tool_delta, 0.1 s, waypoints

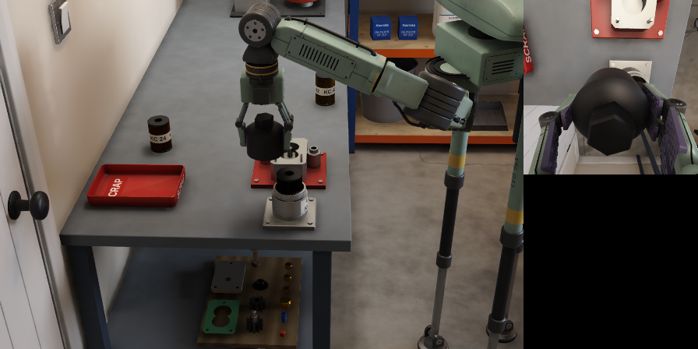R -20 739 1346, 0 100 0, 100 0 -7, 76. Base. Camera 916, -2 52 85, 100 4 0

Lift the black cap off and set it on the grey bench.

R526438510501500582487 B500500500
